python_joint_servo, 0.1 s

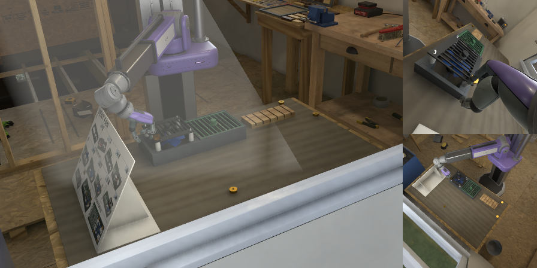R joints 28 86 251 30 -109 -124, 659 -241 123, 0 0 -100, -17 98 0, 17, tips 15 21 122, 16 70 123, 6 36 87, -9 31 78, -18 32 70. Torso joints 691. Base. Camera 2050 -363 870, -85 20 -48, 27 96 -7
arm.servo_j([0.497, 1.508, 0.251, 0.522, -1.897, -2.171])
arm.gripper.move(0.017)
arm.move_thumb(0.015, 0.021, 0.122)
arm.move_index(0.016, 0.070, 0.123)
arm.move_middle(0.006, 0.036, 0.087)
arm.move_ring(-0.009, 0.031, 0.078)
arm.move_little(-0.018, 0.032, 0.070)
torso.move(0.691)
base.move(0.000, 0.000, 0.000)

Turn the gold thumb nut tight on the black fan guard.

arm.servo_j([0.494, 1.506, 0.241, 0.522, -1.896, -2.170])
arm.gripper.move(0.019)
arm.move_index(0.015, 0.075, 0.123)
arm.move_ring(-0.008, 0.031, 0.077)
